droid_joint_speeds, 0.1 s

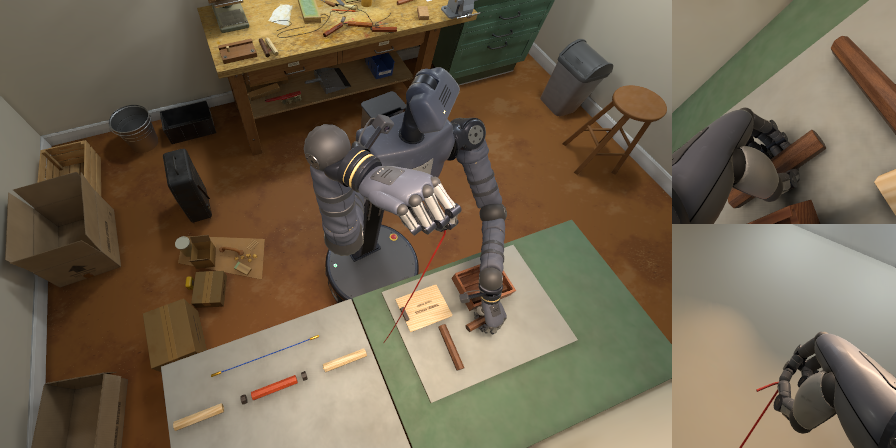R joints 123 28 -10 63 49 -94 -3, 498 -321 1704, 77 28 -57, 54 20 82, 0, tips 17 41 107, 19 51 108, 6 45 63, -10 43 56, -22 42 51. L joints 40 12 -48 87 16 -83 43, 582 38 869, -10 1 -99, -99 7 10, 22, tips 16 -29 124, 21 -66 125, 4 -66 125, -13 -65 122, -28 -64 109. Torso joints 743. Base. Camera 647 -580 2170, -44 23 -87, 47 88 0

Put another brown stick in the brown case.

[0.00, 0.00, 0.00, 0.00, 0.00, 0.00, 0.00, 1.00, 0.000, 0.000, 0.000, 0.000, 0.000, 0.000, 0.000, 0.000, 0.000, 0.000, 0.000, 0.000, 0.000, 0.000, 0.000, 0.00, 0.00, 0.00, 0.00, 0.00, 0.00, 0.00, 0.93, 0.004, -0.005, -0.013, 0.000, 0.017, -0.011, -0.005, 0.010, -0.011, 0.000, 0.000, 0.000, 0.000, 0.000, 0.000, 0.000, 0.000, 0.000, 0.00]
